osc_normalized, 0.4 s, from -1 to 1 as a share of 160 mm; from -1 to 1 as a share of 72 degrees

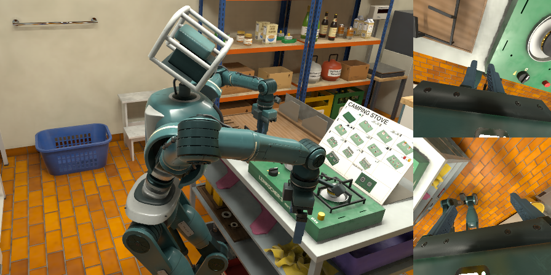R 389 -305 1036, 0 0 -100, 0 -100 0, 110. L 302 334 981, 0 0 -100, 61 -79 0, 22. Base. Camera 236 -1092 1662, -10 89 -45, 99 14 4

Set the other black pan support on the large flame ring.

[0.000, 0.000, 0.000, 0.000, 0.000, 0.000, -1.00, 0.000, 0.000, 0.000, 0.000, 0.000, 0.000, 0.61, -0.231, 0.364, -0.035]
